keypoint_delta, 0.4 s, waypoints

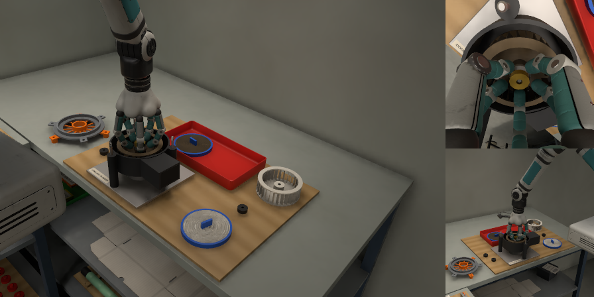R -172 537 858, 0 100 0, 74 0 -67, 35, tips 0 -26 146, 25 -8 146, 15 21 146, -15 21 146, -25 -8 146. Base. Camera 652, 4 53 84, 100 -7 0

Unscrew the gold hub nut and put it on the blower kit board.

R500501500541500523458499477t500501500i501499500m500500500r501500500l500500500 B500500500
